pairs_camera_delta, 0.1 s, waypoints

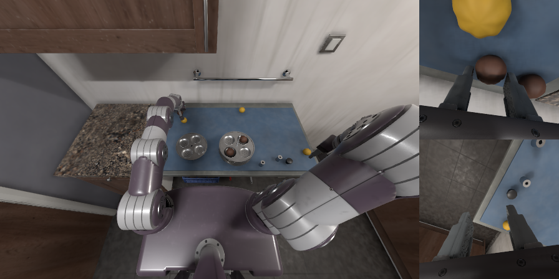R 440 84 559, 7 49 87, -59 -68 43, 50. L -216 -209 1006, -9 5 99, -98 17 -10, 45. Base. Head 0 57. Camera 1650, 0 -54 -84

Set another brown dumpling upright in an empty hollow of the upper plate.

R: position x=+0 y=+0 z=+0 | L: position x=-1 y=+0 z=+2 rotation rx=+0.2 ry=+0.4 rz=-0.2 | base forward=+0 left=+0 turn_left=+0.0 | head pan=+0.2 tilt=+0.0
